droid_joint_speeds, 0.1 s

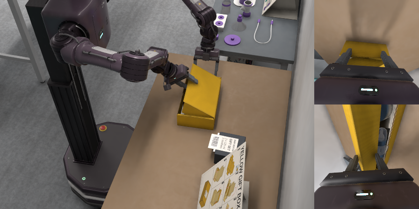R joints 97 20 -125 110 -34 -42 72, 506 9 131, 62 25 -74, -77 0 -64, 52. L joints 87 35 -115 75 -48 20 45, 557 148 77, -1 -38 -93, 100 0 0, 90. Torso joints 791. Base. Camera 702 -1286 1456, -18 64 -74, 98 21 -6

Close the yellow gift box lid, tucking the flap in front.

[-0.17, -0.10, -0.28, 0.00, 0.56, -0.51, -0.34, 0.53, -0.01, -0.01, 0.00, -0.01, 0.01, 0.00, 0.00, 0.19, 0.004, 0.000, 0.000, 0.00]
